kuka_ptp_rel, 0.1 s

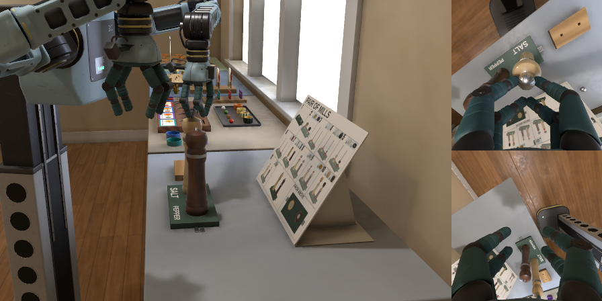R joints 117 95 -90 130 -74 112 51, 314 -361 342, 0 0 -100, -98 21 0, 48, tips 18 -32 131, 19 32 131, -19 32 131, -19 -32 131. L joints 103 22 -96 112 -79 84 161, 362 8 249, -1 0 -100, 31 95 0, 19, tips 18 17 131, 19 -18 131, -19 -6 127, -19 6 127. Torso joints 752. Base. Camera 572 -1211 542, -10 95 -31, 99 11 1

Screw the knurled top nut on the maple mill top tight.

R: GRIP(48.0)
L: PTP_REL {A1 -0.29, A2 -0.35, A3 0.28, A4 -0.01, A5 -0.20, A6 0.19, A7 -4.59}
L: GRIP(3.4)
